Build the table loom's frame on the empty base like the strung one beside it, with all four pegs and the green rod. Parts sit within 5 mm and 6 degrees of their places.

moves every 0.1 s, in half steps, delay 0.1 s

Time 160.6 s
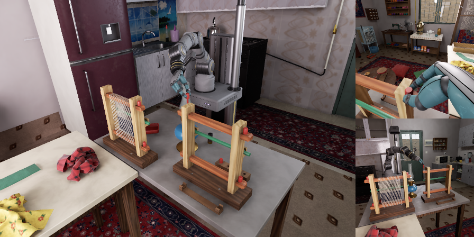C528 R500594476552572453432502427005t513526604i513549605m505538553e516565591

R492518466
R504514471
R503512479
R501508487
hold
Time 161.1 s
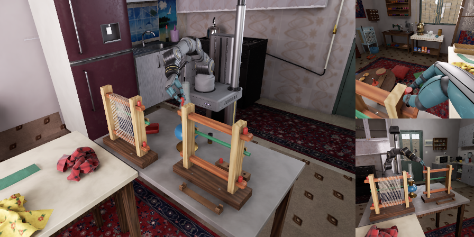C528 R497597470552572453432501427005t513526604i513549605m505538553e514572586

hold
hold
hold
R497504497500502500500
R497506497
R497508497
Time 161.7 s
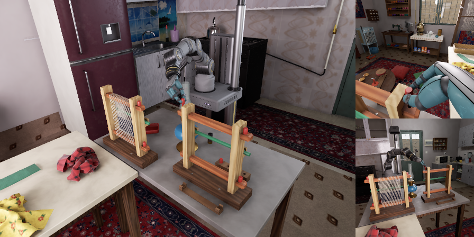C528 R498597470551572453432501427005t513526604i513549605m505538553e514573585

R494510498
R494512498
R494514498
R497514497501500499500
R497516497
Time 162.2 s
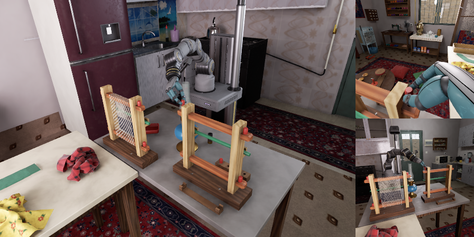C528 R497599470551572453431501427005t513526604i513549605m505538553e514572585

R497516497
R496518499
R496516499
R496516499
R497518497
